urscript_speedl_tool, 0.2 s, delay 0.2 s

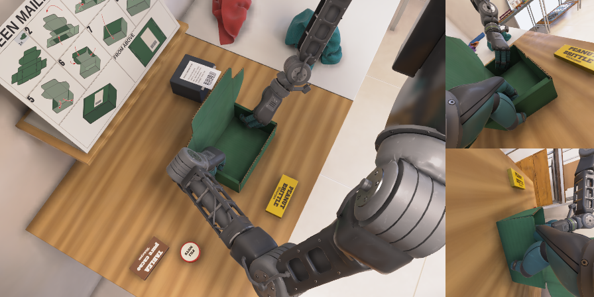R 39 1108 620, -62 77 18, -27 0 -96, 3, tips 20 36 124, 23 55 125, 4 52 123, -12 51 120. L -70 1103 431, -6 99 -10, -53 -12 -84, 4, tips 16 -38 122, 21 -57 124, 4 -57 123, -13 -58 120. Base. Camera 1138, -4 91 42, 100 4 0

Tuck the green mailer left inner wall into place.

speedl(in_tool([0.000, 0.000, 0.000, 0.00, 0.00, 0.00]), a=5) # right
rq_move(255) # right
set_thumb([0.000, 0.000, 0.000]) # right
set_index([0.000, 0.000, 0.000]) # right
set_middle([0.000, 0.000, 0.000]) # right
set_ring([0.000, 0.000, 0.000]) # right
speedl(in_tool([-0.003, 0.008, 0.003, 0.33, -0.59, 0.01]), a=5) # left
rq_move(255) # left
set_thumb([0.000, 0.000, 0.000]) # left
set_index([0.000, 0.000, 0.000]) # left
set_middle([0.000, 0.000, 0.000]) # left
set_ring([0.000, 0.000, 0.000]) # left
set_base([0.000, 0.000, 0.00])
